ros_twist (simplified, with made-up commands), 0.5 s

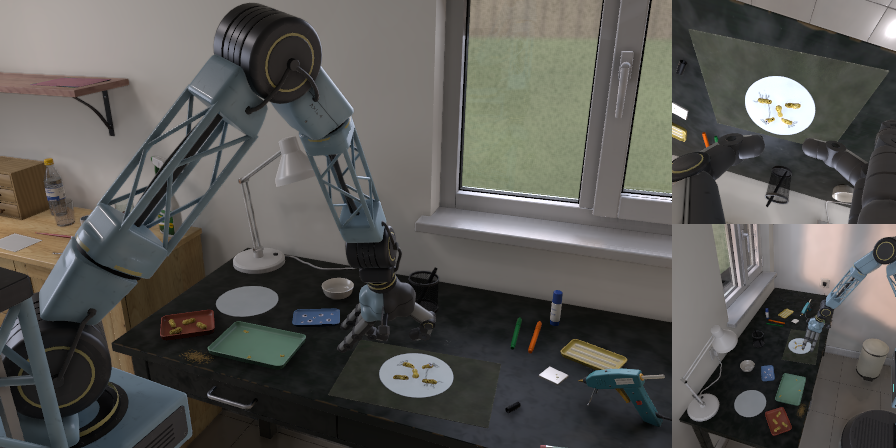R 696 -240 126, 37 -6 -93, -24 96 -16, 45, tips 0 -36 158, 30 123 159, 0 33 160, -30 125 157. Camera -378 -690 865, 81 45 -37, 48 -88 -3

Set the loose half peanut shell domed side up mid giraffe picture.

finished: true
